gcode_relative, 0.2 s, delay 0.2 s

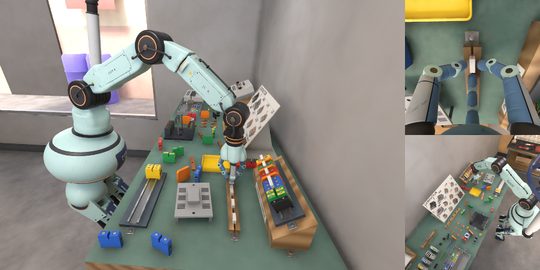R 535 -266 857, 1 0 -100, 77 -64 0, 21, tips 0 -19 146, 16 9 146, -16 9 147. Base. Camera 369 -856 1328, 8 90 -44, 100 -8 1

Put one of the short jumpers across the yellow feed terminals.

G91 G1 X0.0 Y0.0 Z0.0 A0.0 B0.0 C0.0 S12.5
M100 (thumb) 0.0 5.1 0.0
M100 (index) -4.3 -2.3 -0.1
M100 (middle) 5.3 -3.1 -0.1
